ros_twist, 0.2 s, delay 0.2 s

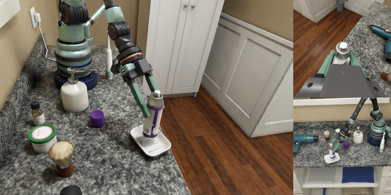R 431 -119 131, 65 -18 -73, -26 -96 0, 47. Camera 604 -518 466, -37 74 -57, 86 50 9

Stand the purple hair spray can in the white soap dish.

twist: {linear: {x: 0.002, y: 0.000, z: -0.001}, angular: {x: 0.00, y: 0.00, z: 0.00}}
gripper: {position: 0.034}
